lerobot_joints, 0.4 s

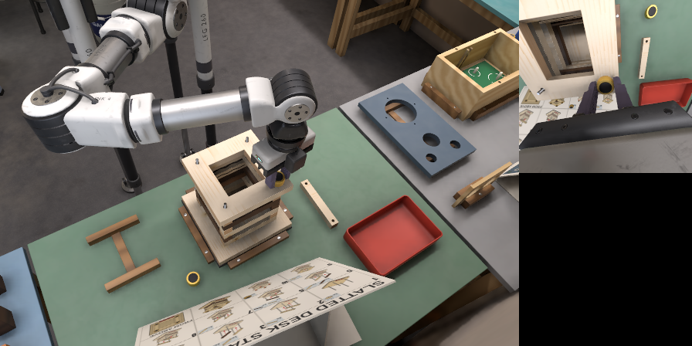R joints 52 94 -79 117 -81 98 -120, 664 47 206, 0 0 -100, -9 100 0, 29. Torso joints 660. Base. Camera 980 -242 841, -45 34 -83, 53 84 6
{"j1.pos": 52.4, "j2.pos": 94.4, "j3.pos": -79.0, "j4.pos": 117.0, "j5.pos": -81.1, "j6.pos": 97.7, "j7.pos": -119.6, "grip.pos": 26, "t1.pos": 660.5, "forward.pos": 0.0, "left.pos": 0.0, "turn_left.pos": 0.0}

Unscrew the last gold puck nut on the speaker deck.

{"j1.pos": 52.1, "j2.pos": 92.8, "j3.pos": -78.1, "j4.pos": 116.9, "j5.pos": -82.0, "j6.pos": 99.3, "j7.pos": -150.4, "grip.pos": 38, "t1.pos": 660.5, "forward.pos": 0.1, "left.pos": 0.0, "turn_left.pos": 0.0}
